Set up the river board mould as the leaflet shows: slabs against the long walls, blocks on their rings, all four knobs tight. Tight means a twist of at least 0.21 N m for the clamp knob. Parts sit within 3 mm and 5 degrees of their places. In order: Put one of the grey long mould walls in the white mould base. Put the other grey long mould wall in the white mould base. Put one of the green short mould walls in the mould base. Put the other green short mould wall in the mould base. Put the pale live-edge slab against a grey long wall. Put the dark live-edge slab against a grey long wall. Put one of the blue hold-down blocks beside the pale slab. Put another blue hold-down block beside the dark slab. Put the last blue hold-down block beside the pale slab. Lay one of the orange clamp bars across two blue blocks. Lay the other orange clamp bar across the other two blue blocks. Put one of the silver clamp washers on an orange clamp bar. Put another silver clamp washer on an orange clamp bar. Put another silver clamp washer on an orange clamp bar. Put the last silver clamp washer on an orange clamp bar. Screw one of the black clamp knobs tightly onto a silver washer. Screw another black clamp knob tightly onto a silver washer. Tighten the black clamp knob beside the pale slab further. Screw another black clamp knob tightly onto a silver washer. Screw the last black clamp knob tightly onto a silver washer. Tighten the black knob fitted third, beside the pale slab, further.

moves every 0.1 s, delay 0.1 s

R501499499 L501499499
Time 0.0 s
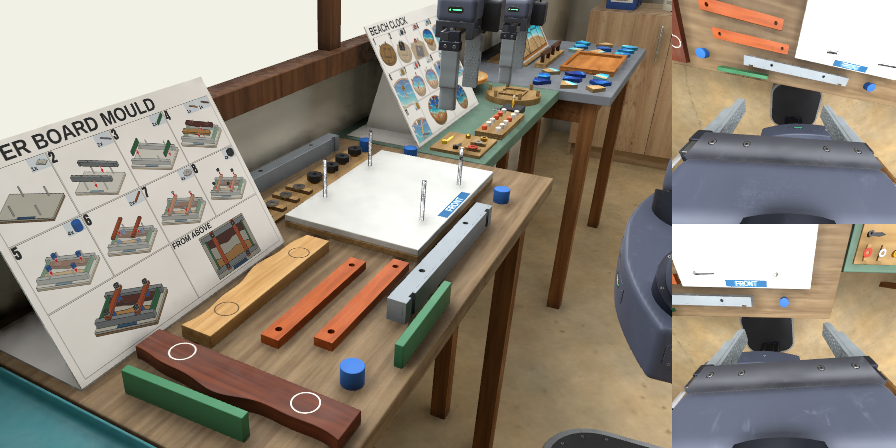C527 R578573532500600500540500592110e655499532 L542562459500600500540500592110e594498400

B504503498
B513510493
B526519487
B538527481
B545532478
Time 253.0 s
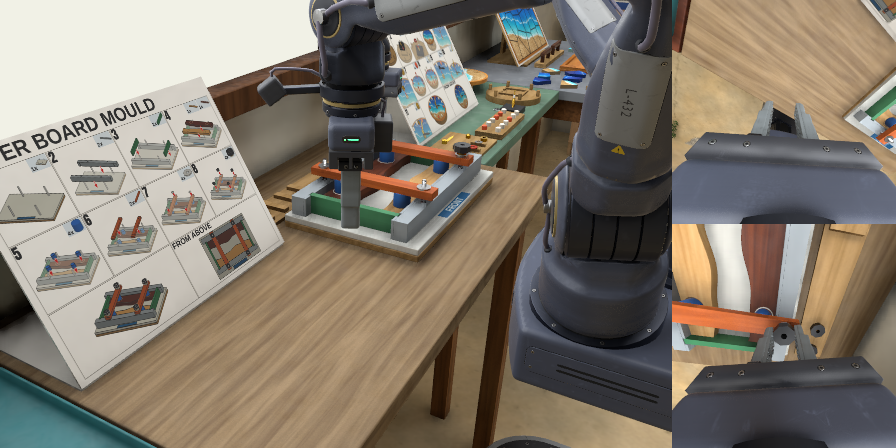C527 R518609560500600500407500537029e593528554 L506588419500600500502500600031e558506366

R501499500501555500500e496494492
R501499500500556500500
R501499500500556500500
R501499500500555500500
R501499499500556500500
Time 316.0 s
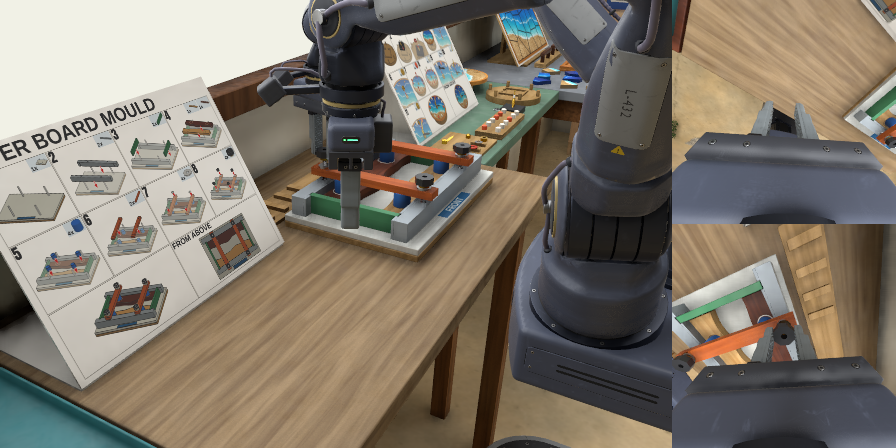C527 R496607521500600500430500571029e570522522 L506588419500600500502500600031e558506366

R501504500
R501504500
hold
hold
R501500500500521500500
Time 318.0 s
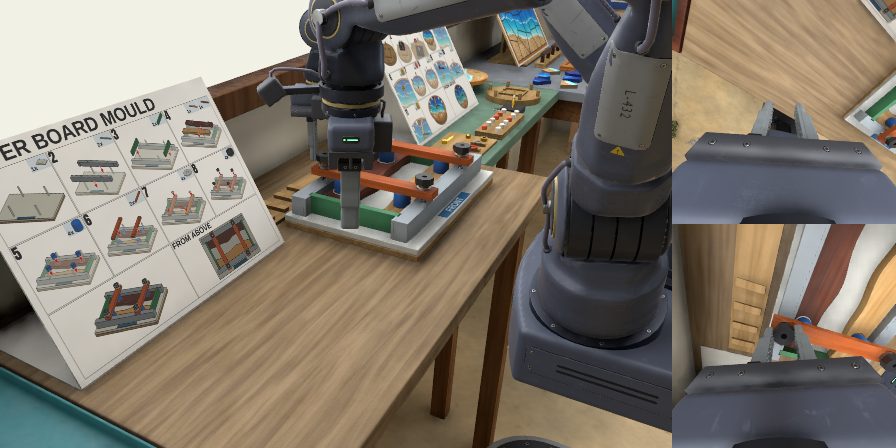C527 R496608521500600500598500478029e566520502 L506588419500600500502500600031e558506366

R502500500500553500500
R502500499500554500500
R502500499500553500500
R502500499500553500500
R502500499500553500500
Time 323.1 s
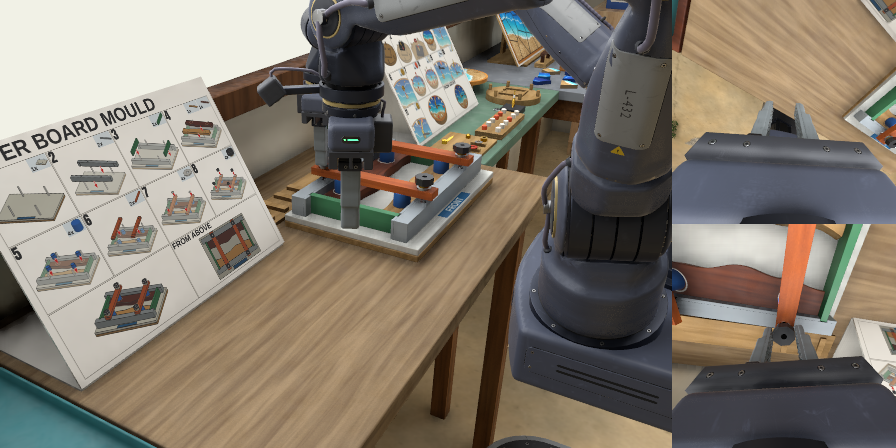C527 R496609521500600501473501404030e570530535 L506588419500600500502500600031e558506366

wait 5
R502498500
hold
hold
R502498500500522501500
R502498500500544501500
R502498500500555500500
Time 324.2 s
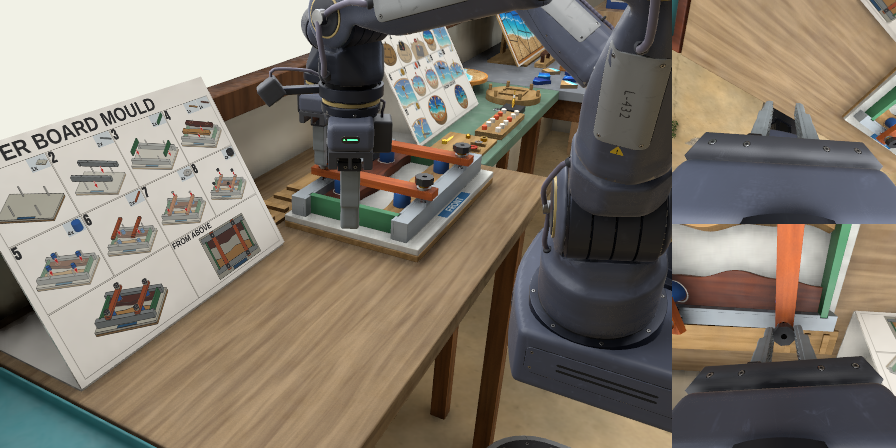C527 R496609521500600500455500410029e570529534 L506588419500600500502500600031e558506366

R502498500500556500500
R502498500500556500500
R502498500500556500500
R502498500500555500500
R502498500500556500500
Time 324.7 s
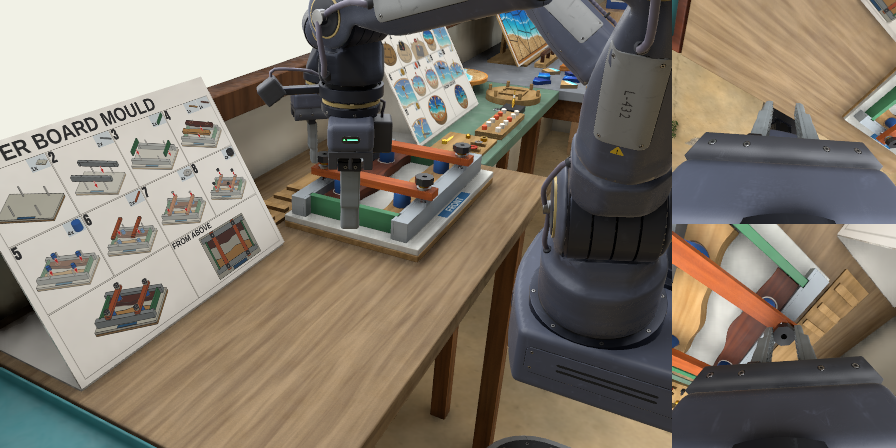C527 R496609521500600500401500487029e570525529 L506588419500600500502500600031e558506366

R502498500500556500500
R502498500500557500500
R502498500500557500500
R502498500500555500500
R502498500500556500500
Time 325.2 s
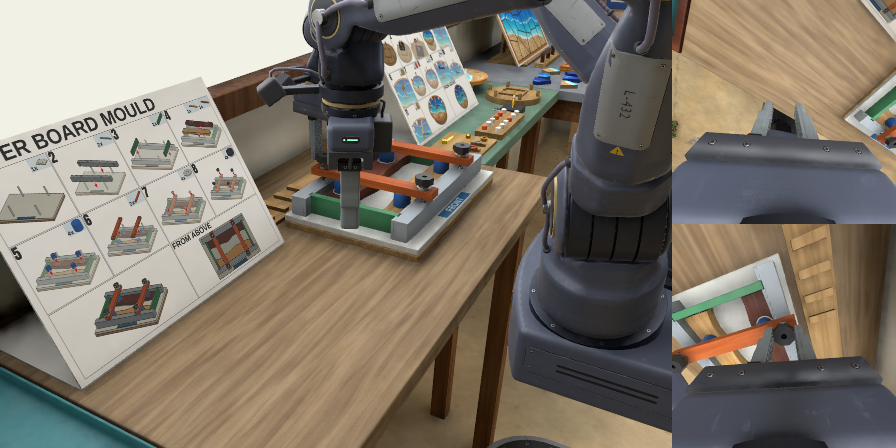C527 R496609521500600500434500575029e569523523 L506588419500600500502500600031e558506366

R502498500500556500500
R502498500500556500500
R502498500500556500500e497496481
R502498500500556500500
R502498500500555500500
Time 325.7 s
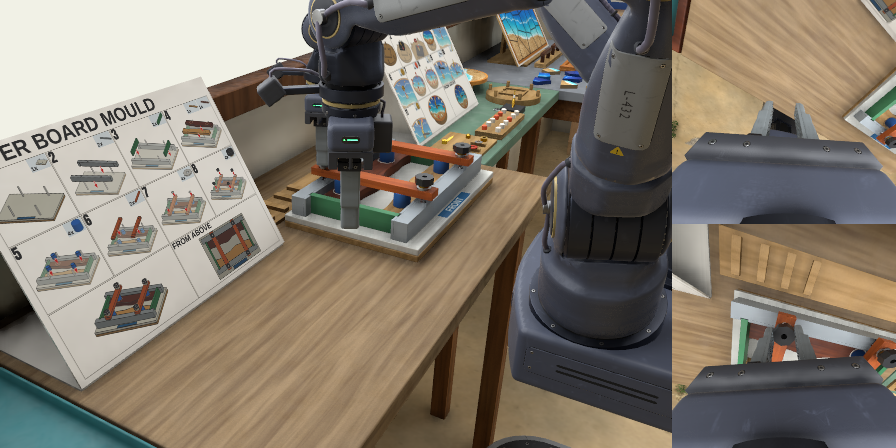C527 R496609521500600500526500597029e568520515 L506588419500600500502500600031e558506366

R502498500500556500500
R502498500500557500500
R502498500500557499500
R502498500500556499500
R502498500500555500500
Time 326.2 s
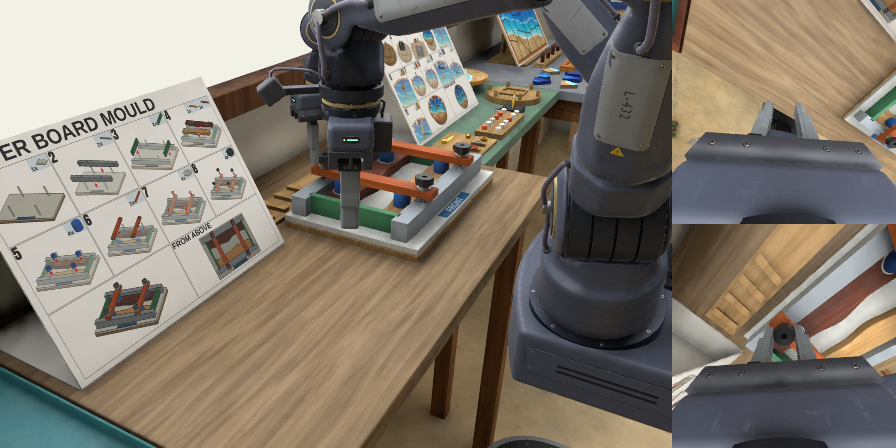C527 R496609521500600500595500532029e567519507 L506588419500600500502500600031e559506366

R502498500500555500500
R502498500500556500500
R502498500500556500500
R502498500500556500500
R502498500500555500500
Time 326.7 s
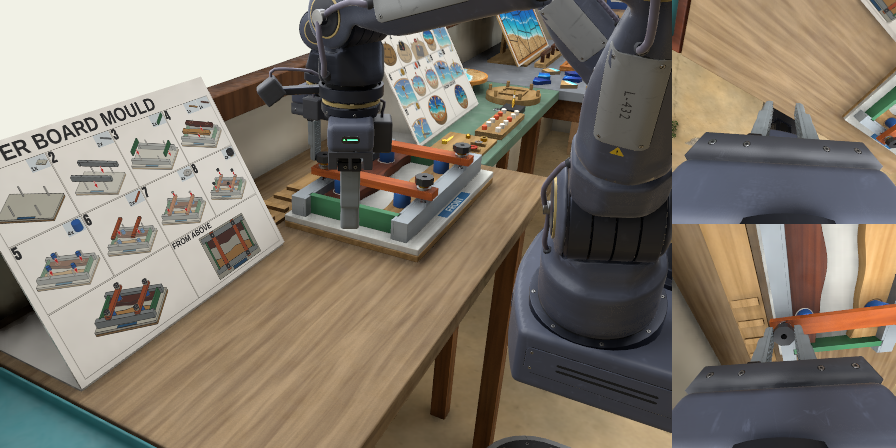C527 R496609521500600500579500439029e565520499 L506588419500600500502500600031e558506366

R502498500500554500500
R502498500499555500500
R502498500499555500500
R502498500500551500500
R502498500500533500500
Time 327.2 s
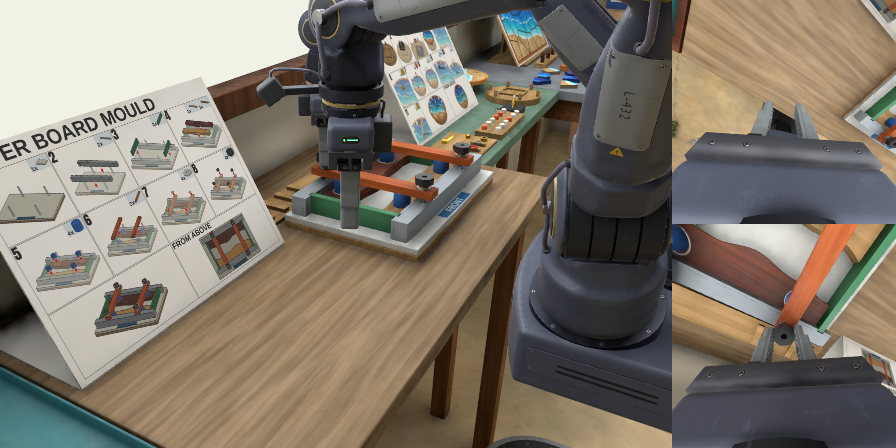C527 R496609521500600500495500400029e563522491 L506588419500600500502500600031e558506366

R502498500500515500500
hold
hold
R502498500500499500514
R502498500500499500508
hold
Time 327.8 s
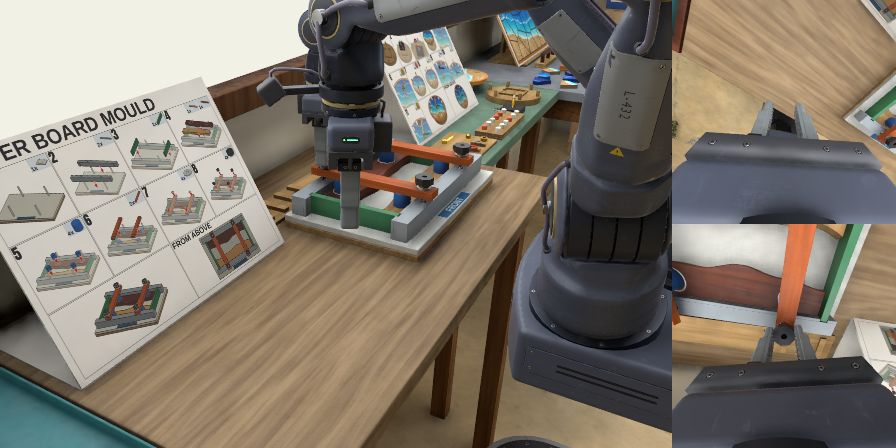C527 R496609521500600500473500404029e562523489 L506588419500600500502500600031e558506366

hold
hold
hold
R501500500500496500500
R501500500500478500500
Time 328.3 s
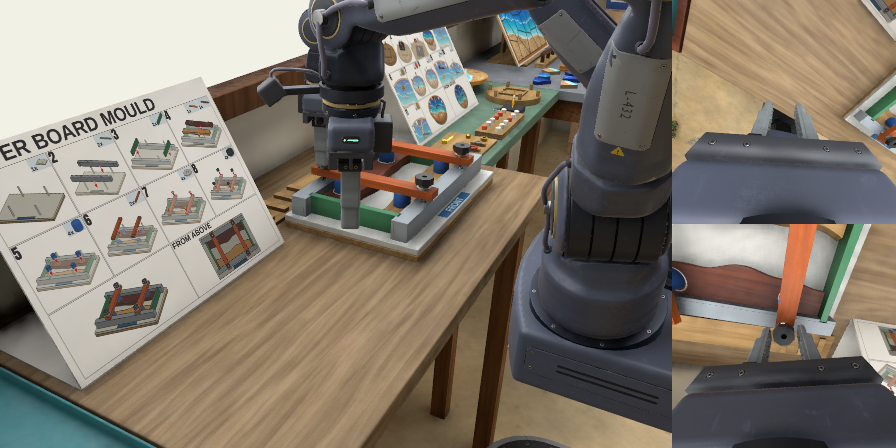C527 R496609521500600500474500404037e562523489 L506588419500600500502500600031e558506366

R501499501500459500500
R501499501500447500500
R501499500500445500500
R501499500500444500500
R502499501499445500500
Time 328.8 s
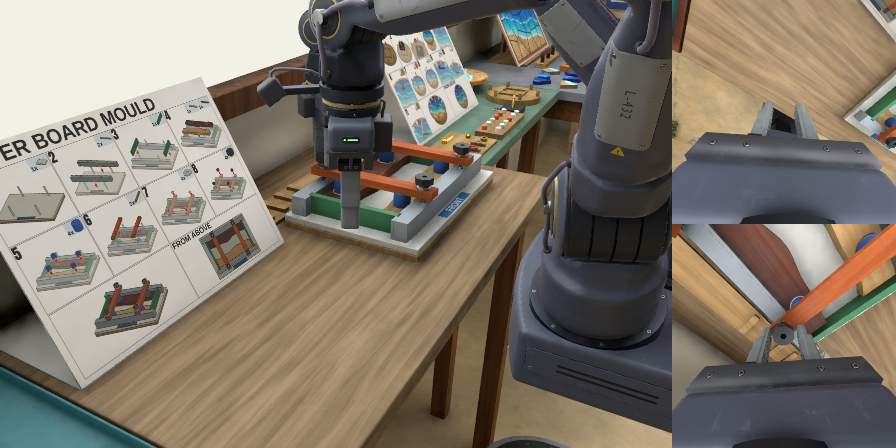C527 R496609521500600501550500413037e564521494 L506588419500600500502500600031e558506366

R502499501499446500500
R501499500500445500500
R501499500500444500500
R501499500500444500500
R501499501500445500500
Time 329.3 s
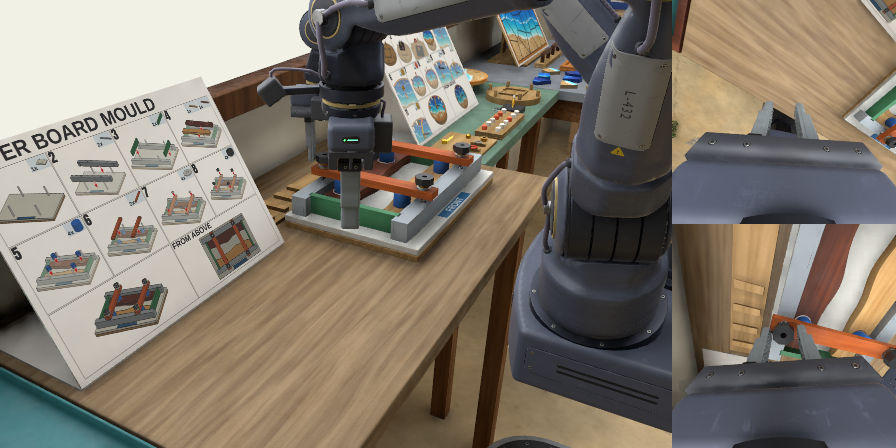C527 R496609521500600500600500493037e566520503 L506588419500600500502500600031e558506366

R501499500500445500500
R501500500500446500500
R502500500500445500500
R502499500499445500500
R501499500499445500500
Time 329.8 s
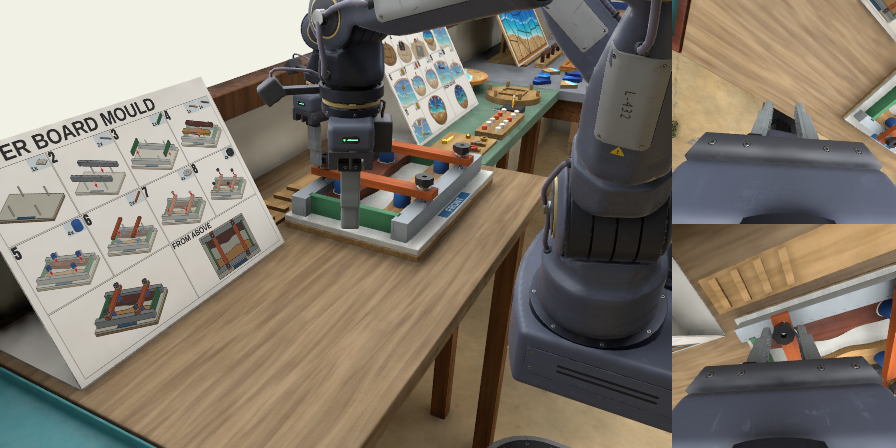C527 R496609521500600501561499579037e568520511 L506588419500600500502500600031e558506366

R501499501500445500500
R501499501500445500500
R502499500500445500500
R501500500500446500500
R501500500500444500500e501503510
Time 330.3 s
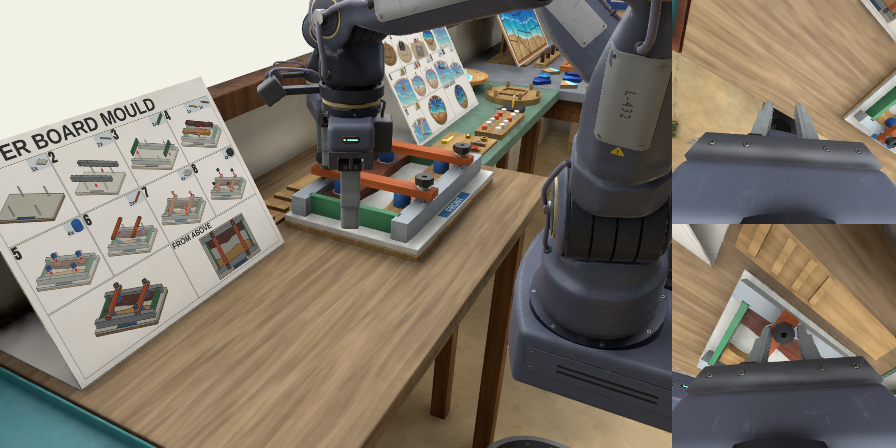C527 R496609521500600500468500595037e569521519 L506588419500600500502500600031e558506366

R501499500500445500500
R501499500500444500500
R502500500500444500500
R501500500500445500500
R501499500500445500500
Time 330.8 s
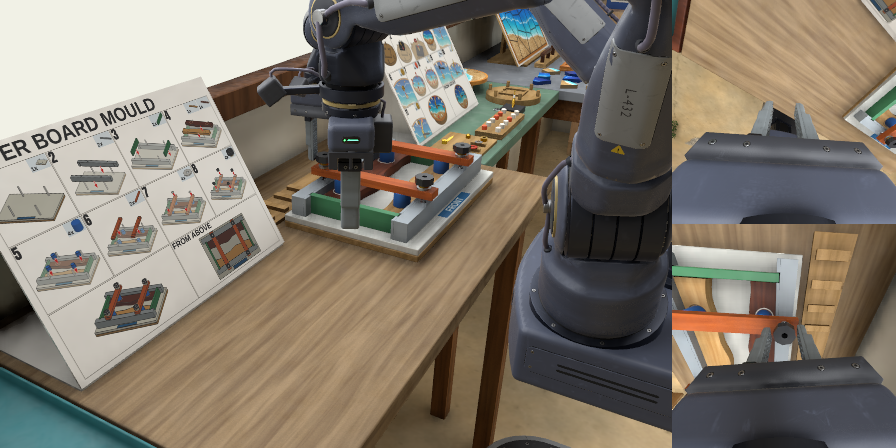C527 R496609521500600500404500527037e569523524 L506588419500600500502500600031e558506366

R501499500499445500500
R501499500499444500500
R501499501500445501500
R501499501500444501500
R502499500500445500500
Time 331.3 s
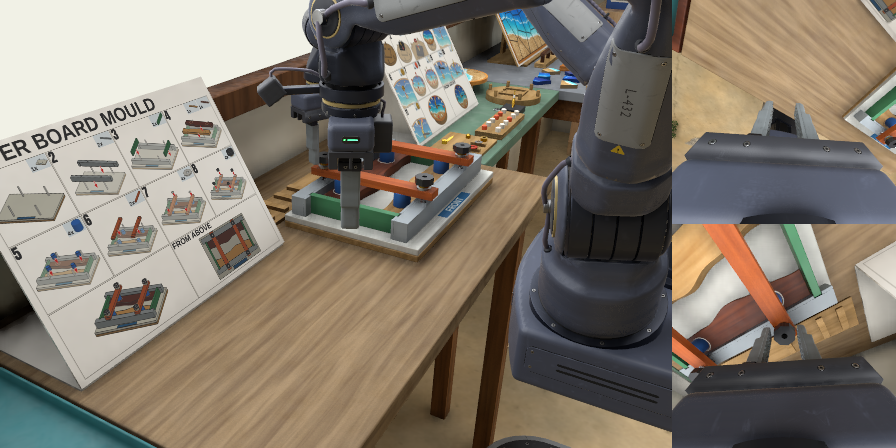C527 R496609521500600500425500434037e570526531 L506588419500600500502500600031e558506366

R501500500500449500500
R501500500500467500500
R501500500500487500500
hold
R501499500500500500463
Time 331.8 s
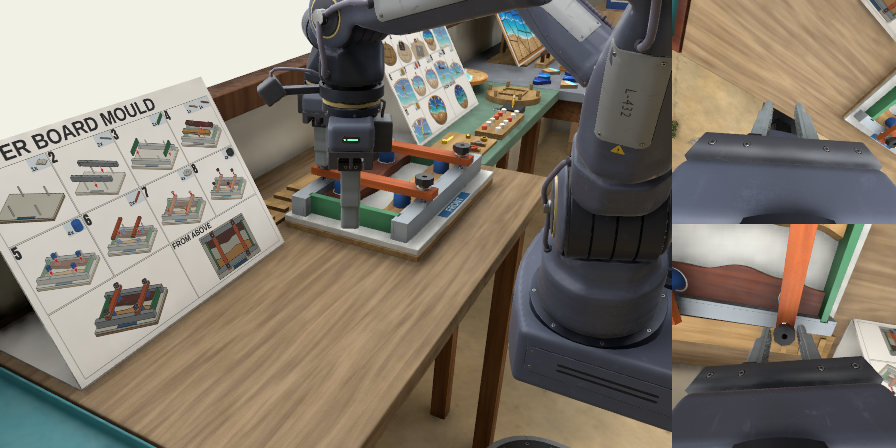C527 R496609521500600500474500403037e570529535 L506588419500600500502500600031e558506366

hold
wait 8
R501500501
hold
hold
R501500501500522500500
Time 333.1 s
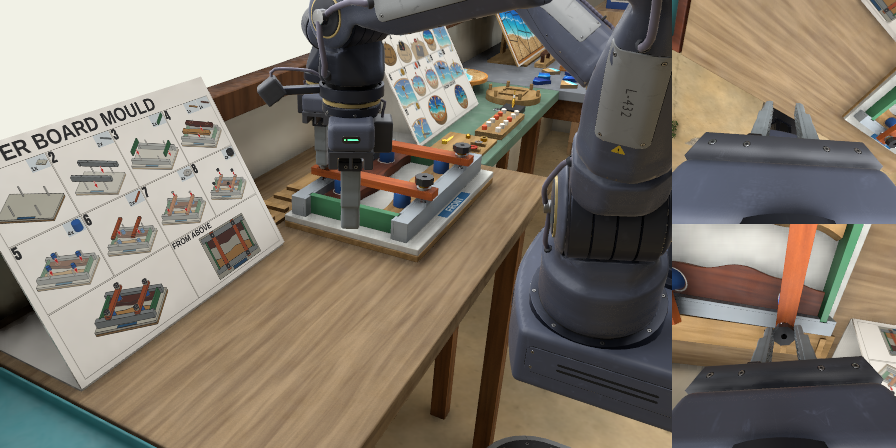C527 R496609521500600500474500403029e570529534 L506588419500600500502500600031e558506366

R501500501500544500500
R501500501500555500500
R501500501500556501500
R502500501500556500500
R502500501500556500500
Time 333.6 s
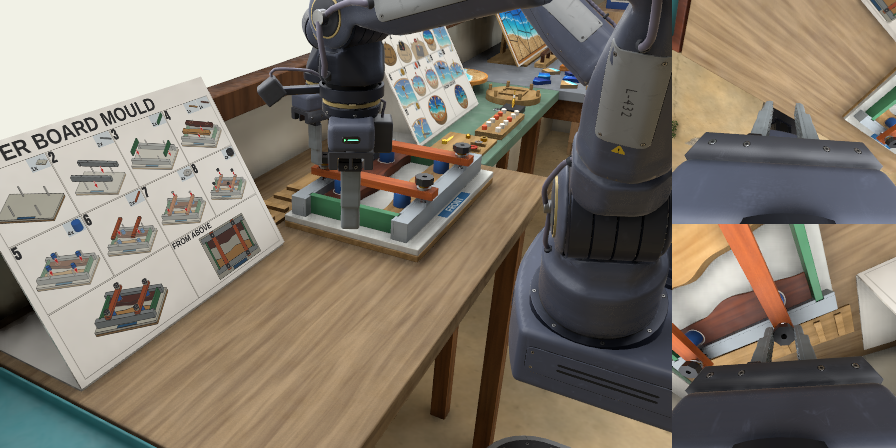C527 R496609521500600500419500441029e570527531 L506588419500600500502500600031e558506366

R502500501500556500500
R502500501500556500500
R502500501500556500500
R502500501500556500500
R502500501500556500500
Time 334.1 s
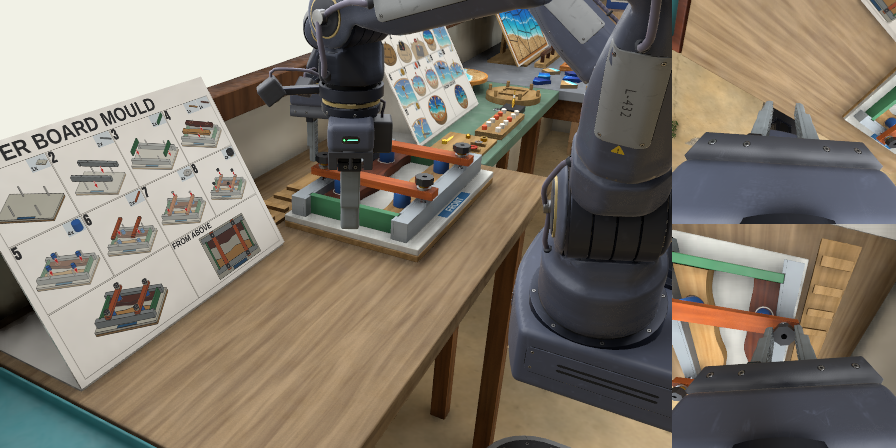C527 R495609521500600500406500535029e569523525 L506588419500600500502500600031e558506366

R502500501500556500500
R503500501500556500500
R503500501500557500500
R503500501500557500500
R503500501500557499500
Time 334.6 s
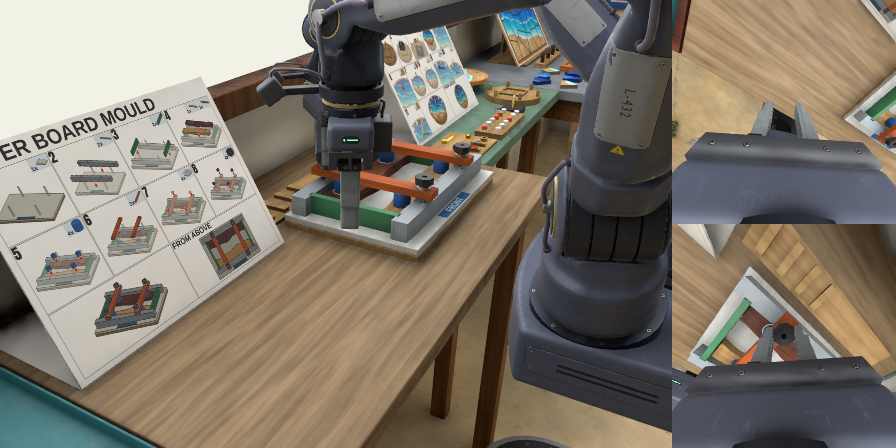C527 R495609521500600500477500597029e569521518 L506588419500600500502500600031e558506366

R503500501500556499500
R503500500500556499500
R503500500500556499500
R503500500500556500500
R503500500500556500500
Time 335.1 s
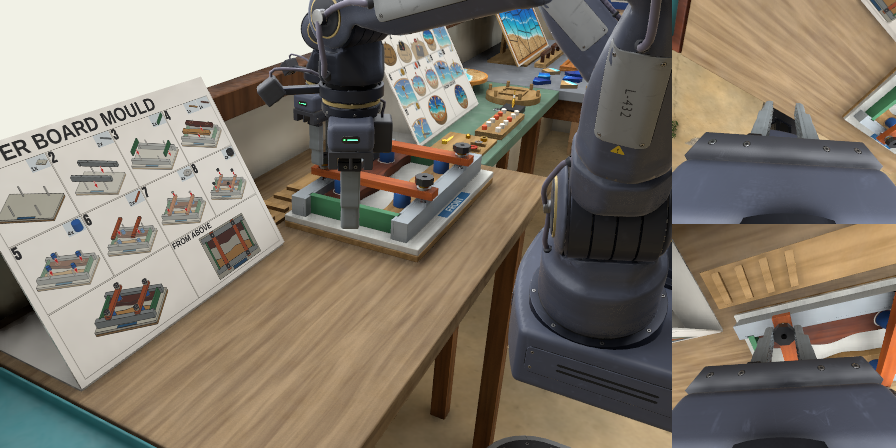C527 R495609521500600500569500573029e567519510 L506588419500600500502500600031e558506366

R503500500499556500500
R502500500499557500500
R502500500500556500500
R502500500500556500500
R502500500499556500500
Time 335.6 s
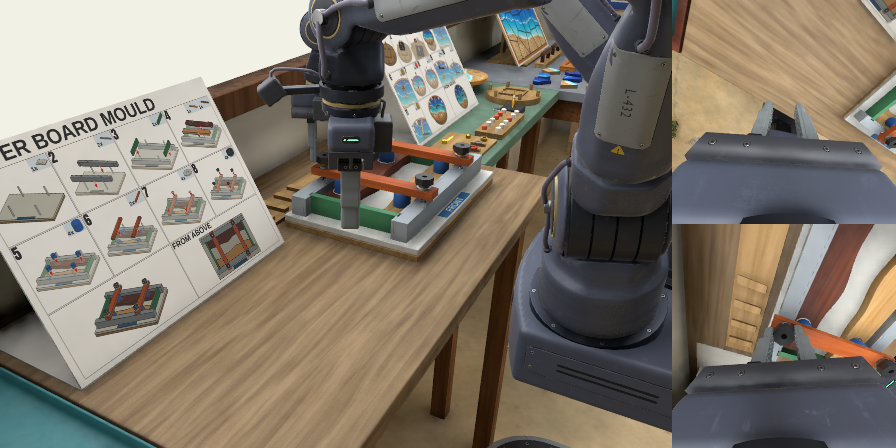C527 R496609521500600500599500483029e566520503 L506588419500600500502500600031e558506366

R502500500500555500500
R502500500500555500500
R501500500500556500500
R501500500500555500500
R501500500500555500500
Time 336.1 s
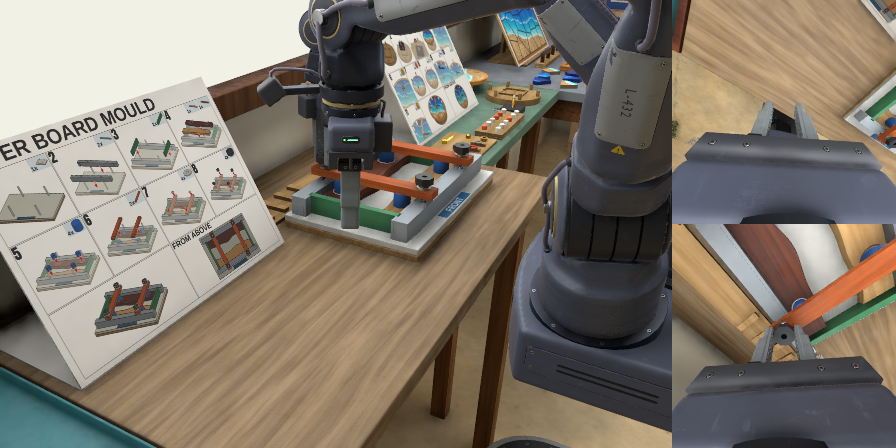C527 R496609521500600500540500408029e564521494 L506588419500600500502500600031e558506366

R501500500500552500500
R501500500500534500500
R501500500500513500500
hold
hold
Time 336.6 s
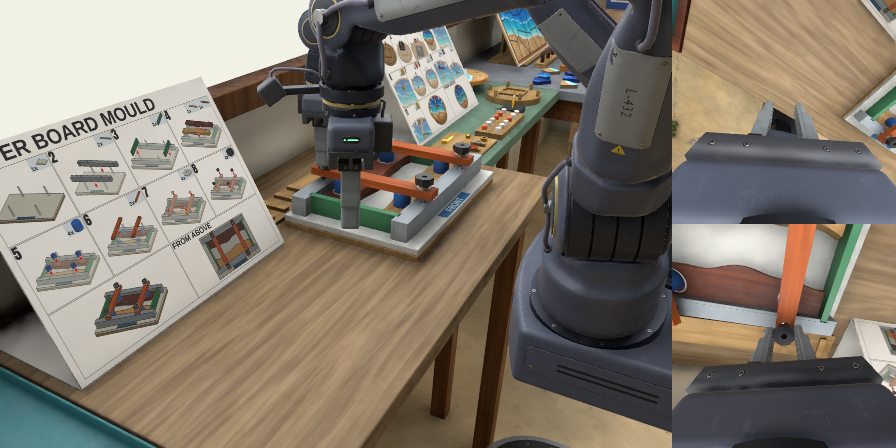C527 R496609521500600500472500404029e562523489 L506588419500600500502500600031e558506366

R501500501500500500515
R501500501500500500508
hold
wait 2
R501500500
R502499499500496500500
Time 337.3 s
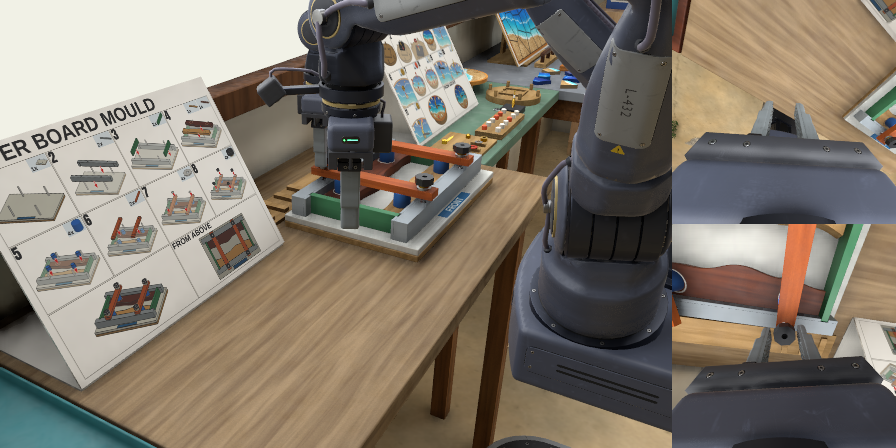C527 R496609521500600500472500404037e562523489 L506588419500600500502500600031e559506366

R502499499500478500500
R501499500500458501500
R501499501500448501500e503496513
R501499501500444500500
R501499501500444500500
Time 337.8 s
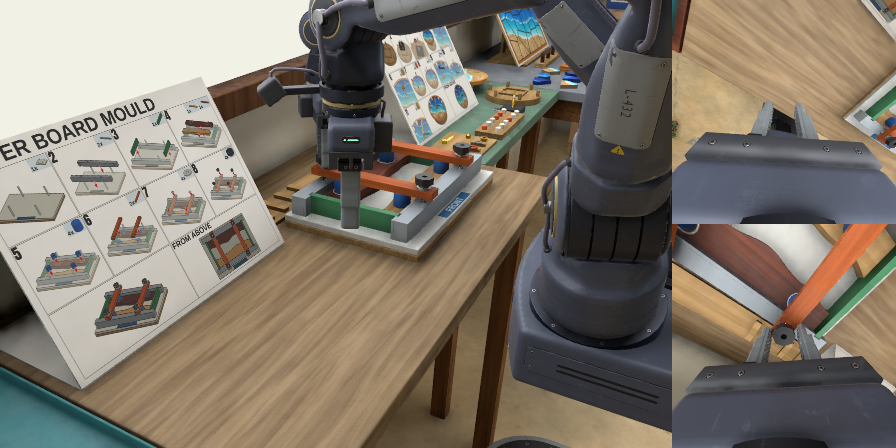C527 R496609521500600500529500404037e563522493 L506588419500600500502500600031e558506366

R501499501500444500500
R502499501500444500500
R502500500500445500500
R501499500500446500500
R501499500500446500500
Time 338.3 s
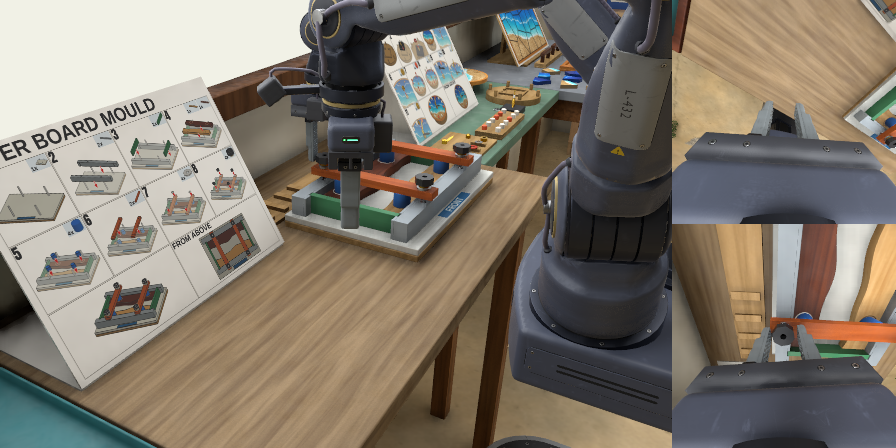C527 R496609521500600500596500472037e565520501 L506588419500600500502500600031e558506366

R501499501500445500500
R501500500500445500500
R501500500500444500500
R502499500500445500500
R502499501500444500500
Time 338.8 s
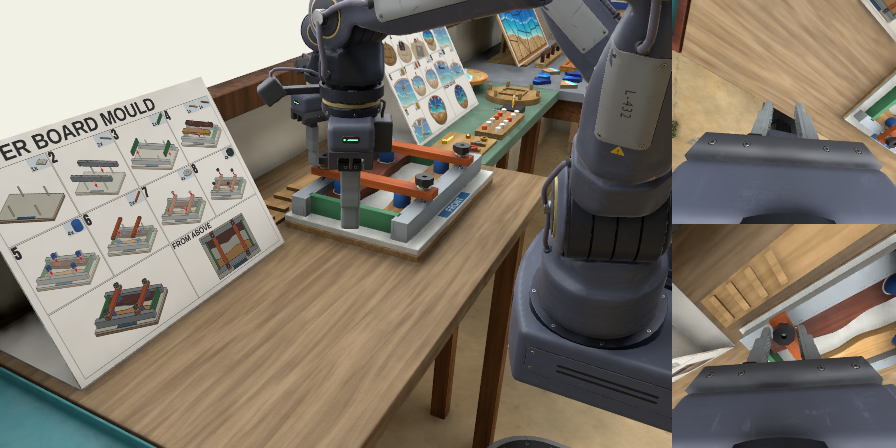C527 R496609521500600500577500564037e567520509 L506588419500600500502500600031e558506366

R501499501500445500500
R501499500500446500500
R501499500500444500500
R501500500500445500500
R501500501500444500500
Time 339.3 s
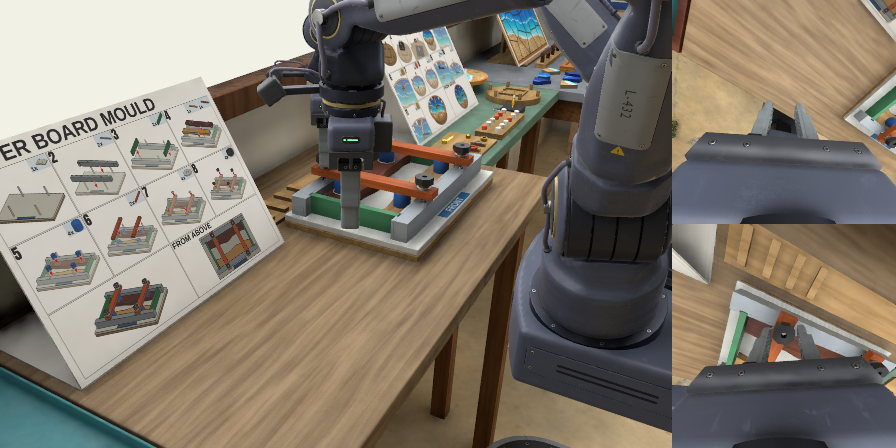C527 R496609521500600500490500599037e569521517 L506588419500600500502500600031e558506366

R502499500500444500500
R502499500500444500500
R501499500500445500500
R501500500500445500500
R501500500500445500500
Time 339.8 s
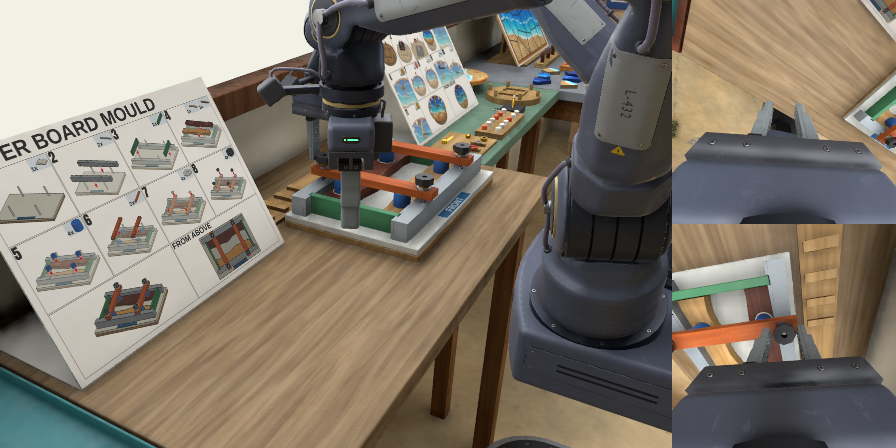C527 R496609521500600500411500546037e569523524 L506588419500600500502500600031e558506366

R501500500500445500500
R501499500500444500500
R501499500500445500500
R501499500500445501500
R501500501500445501500
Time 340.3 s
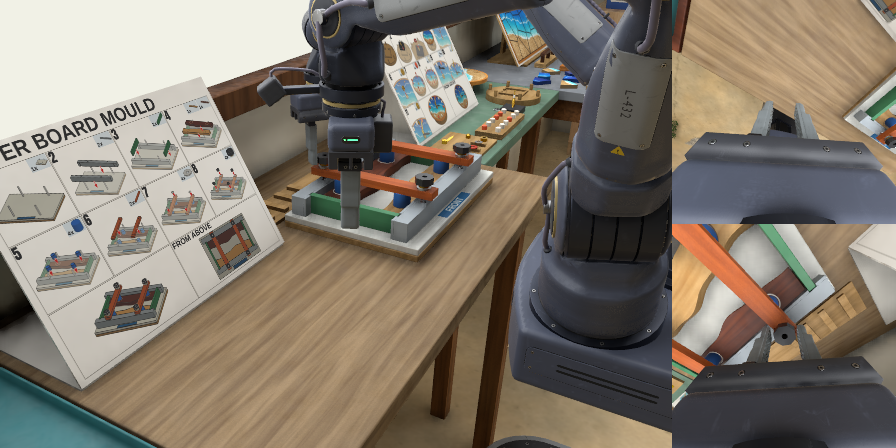C527 R496609521501600500413501452037e570526530 L506588419500600500502500600031e558506366

R502499500500445500500
R501499500500448500500
R501499500500467500500
R501500500500487500500
hold
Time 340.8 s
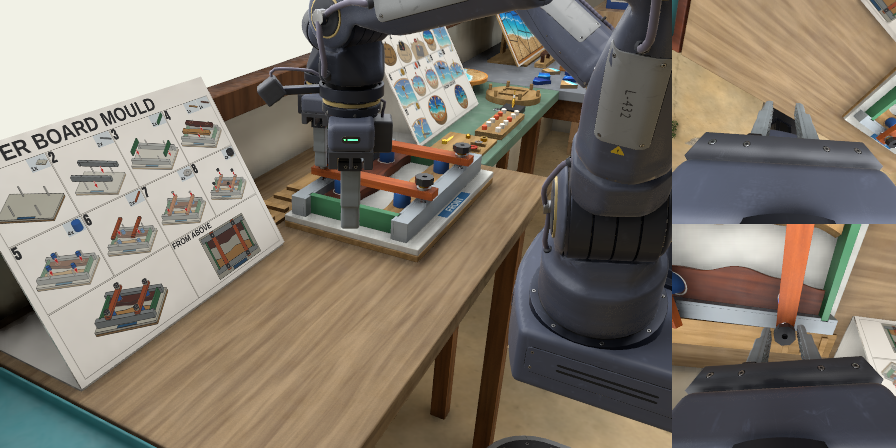C527 R496609521500600500472500404037e570530535 L506588419500600500502500600031e558506366

R501499500500500500463
R501499500
hold
hold
hold
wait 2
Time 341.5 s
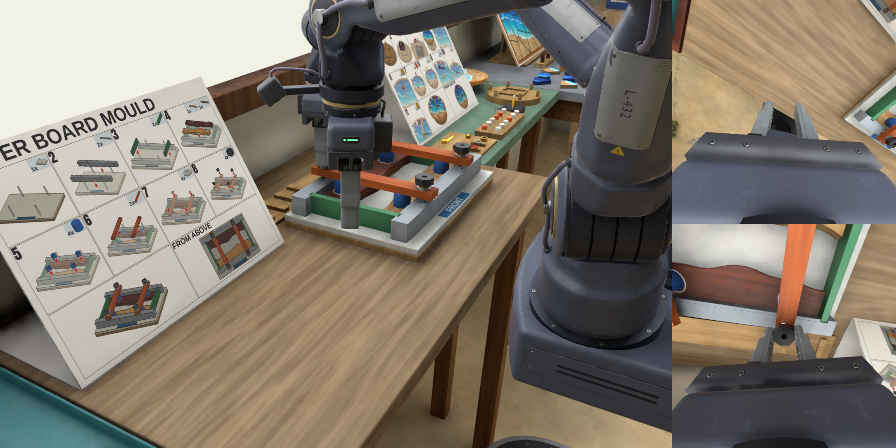C527 R496609521500600500473500404029e570530535 L506588419500600500502500600031e558506366

hold
R502499501500522500500
R502499501500544500500
R502499501500555500500
R502499501500555500500
R502499501500556500500
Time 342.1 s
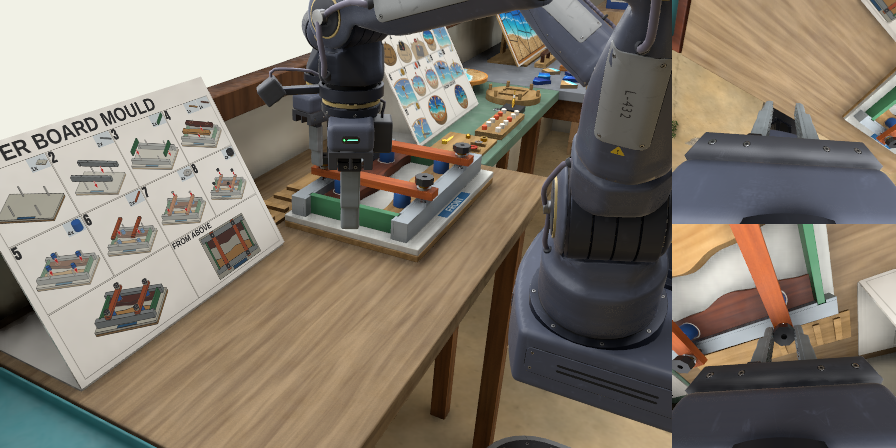C527 R496609521500600500425500434029e570528532 L506588419500600500502500600031e558506366

R502499501500556500500
R502499501500556500500
R502499501500555500500
R502499501500557500500
R502499501500556500500
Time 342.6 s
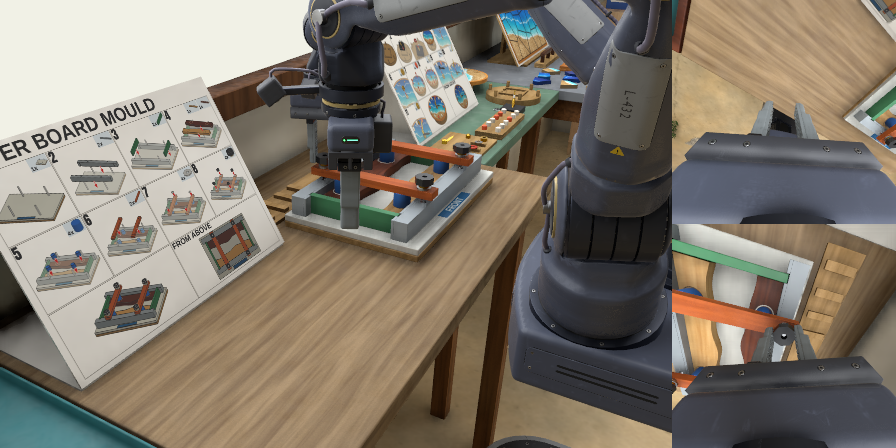C527 R496609521500600500404500526029e570524527 L506588419500600500502500600031e558506366

R502499501500556500500
R502499501500556500500
R502499501500556500500
R503499501500556500500
R503499501500556500500
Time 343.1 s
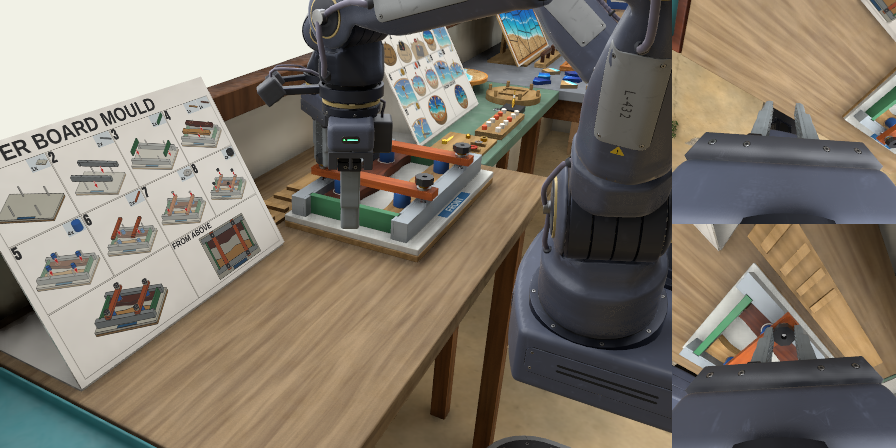C527 R495609521500600500467500594029e569522520 L506588419500600500502500600031e558506366

R503499501500557500500
R503499501500555500500
R503499500500555500500
R503499500500556500500
R503499500500556500500
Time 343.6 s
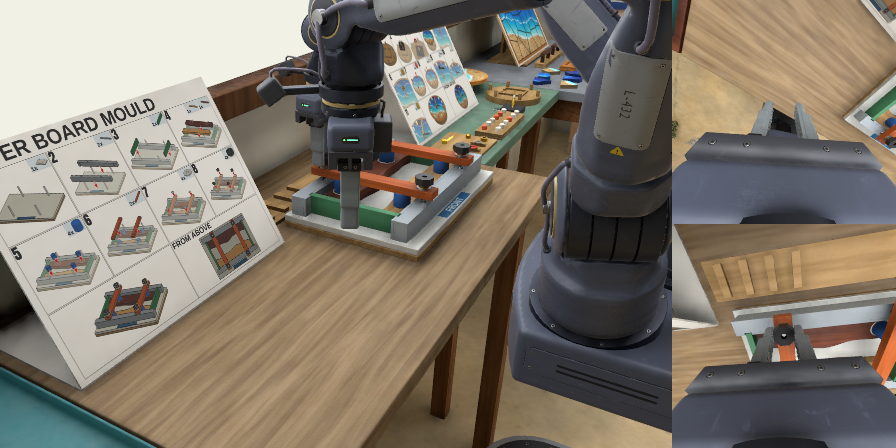C527 R495609521500600500560500580029e568520513 L506588419500600500502500600031e558506366

R502499500500557500500
R502499500500557500500
R502499500500556500500
R502499500499556500500
R502499500499555500500e494503481
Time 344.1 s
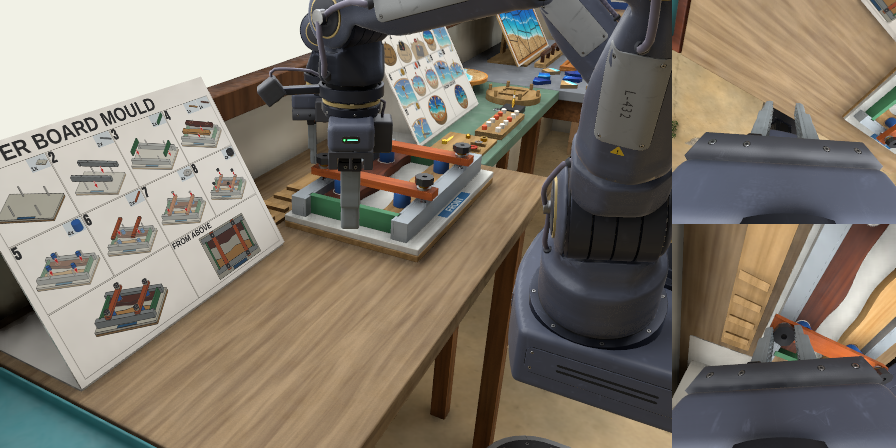C527 R496610521500600500600500493029e566520505 L506588419500600500502500600031e558506366

R502499500500556500500
R502499500500555500500
R502499500500555500500
R502500500500554500500
R501500500500555500500
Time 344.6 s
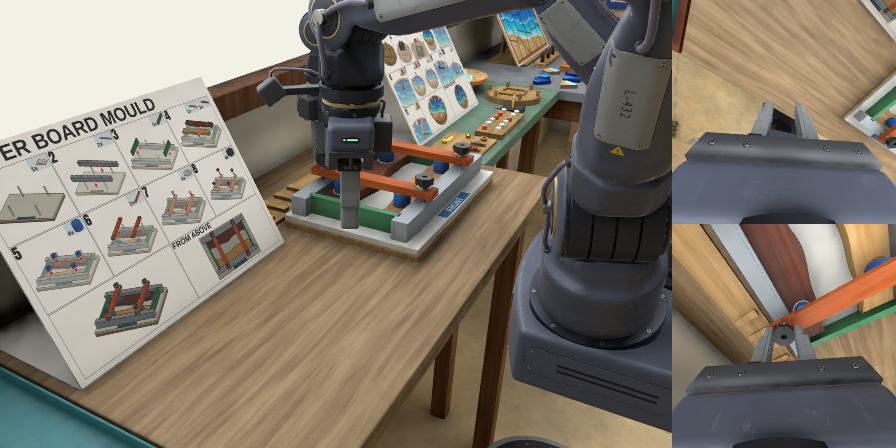C527 R496610521500600500550500413029e564521496 L506588419500600500502500600031e558506366

R501500500500556500500
R501499500500552500500
R501499500500534500500
R501499500500513500500
hold
